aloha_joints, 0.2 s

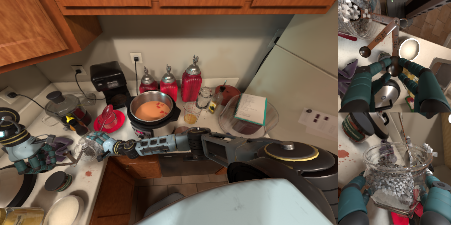R joints 42 5 -83 72 -34 -16 109, 513 204 121, 58 77 -27, 51 -9 86, 104, tips 18 -59 132, 19 61 131, -19 58 132, -19 -57 131. L joints 90 60 -98 89 -84 99 -158, 445 352 211, -31 5 -95, -94 11 32, 13, tips 19 14 130, 19 -15 131, -19 -16 131, -19 15 131. Torso joints 893. Base. Head -25 49. Camera 127 -29 679, 59 -28 -76, -42 -91 0
[1.567, 1.043, -1.711, 1.551, -1.468, 1.730, -2.749, 0.11, 0.019, 0.014, 0.130, 0.019, -0.015, 0.131, -0.019, -0.016, 0.131, -0.019, 0.015, 0.131, 0.732, 0.089, -1.448, 1.251, -0.599, -0.275, 1.899, 0.93, 0.018, -0.059, 0.132, 0.019, 0.061, 0.131, -0.019, 0.058, 0.132, -0.019, -0.057, 0.131, 0.893, 0.000, 0.000, 0.000, -0.433, 0.859]

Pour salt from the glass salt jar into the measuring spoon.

[1.567, 1.199, -1.699, 1.741, -1.520, 1.638, -2.722, 0.00, 0.018, 0.003, 0.126, 0.019, 0.003, 0.123, -0.019, 0.003, 0.123, -0.019, -0.003, 0.123, 0.726, 0.094, -1.442, 1.262, -0.610, -0.279, 1.898, 0.80, 0.018, -0.033, 0.136, 0.019, 0.009, 0.128, -0.019, 0.009, 0.128, -0.019, -0.008, 0.127, 0.893, 0.000, 0.000, 0.000, -0.433, 0.859]
